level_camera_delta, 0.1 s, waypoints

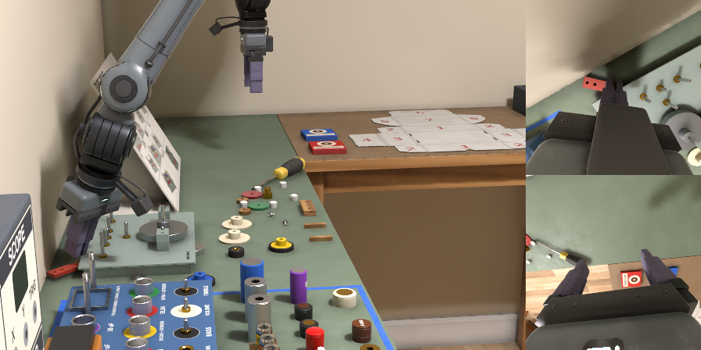R -28 346 2020, -1 100 -3, -14 3 99, 94. L -312 487 1316, -35 92 19, 55 4 83, 5. Base. Camera 526, 0 27 96, 100 2 0

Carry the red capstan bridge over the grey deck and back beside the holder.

R500500500500501501500 L502500512501516500496 B500500500
